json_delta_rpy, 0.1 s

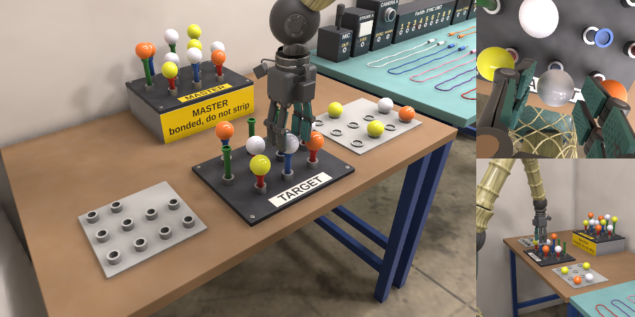R 602 -97 119, 0 0 -100, -29 -96 0, 54. Camera 257 476 514, 54 -63 -56, -78 -63 -4

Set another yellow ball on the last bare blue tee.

{"arm": {"position": {"x": -1.3, "y": -4.1, "z": 19.9}}}
